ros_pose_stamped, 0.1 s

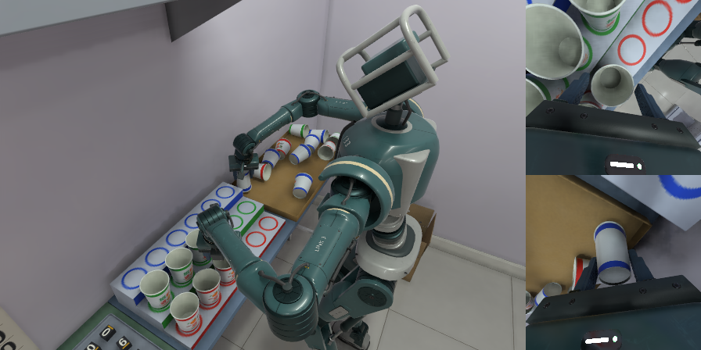R 533 -29 925, 24 -27 -93, 77 64 1, 53. L 339 361 960, 11 -25 -96, -89 -45 2, 81. Base. Camera -64 815 1703, 41 -69 -60, -86 -51 -1
right_pose: {position: {x: 0.5333, y: -0.0287, z: 0.9249}, orientation: {x: 0.419, y: 0.889, z: -0.073, w: 0.171}}
right_gripper: {position: 0.0530}
left_pose: {position: {x: 0.3394, y: 0.3608, z: 0.9601}, orientation: {x: 0.843, y: -0.520, z: 0.112, w: 0.079}}
left_gripper: {position: 0.0815}
base: {forward: 0.0000, left: 0.0000, turn_left: 0.000}

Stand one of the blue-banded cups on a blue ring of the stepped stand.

right_pose: {position: {x: 0.5252, y: -0.0309, z: 0.9658}, orientation: {x: 0.439, y: 0.885, z: -0.043, w: 0.148}}
right_gripper: {position: 0.0508}
left_pose: {position: {x: 0.3408, y: 0.3538, z: 0.9991}, orientation: {x: 0.835, y: -0.518, z: 0.141, w: 0.121}}
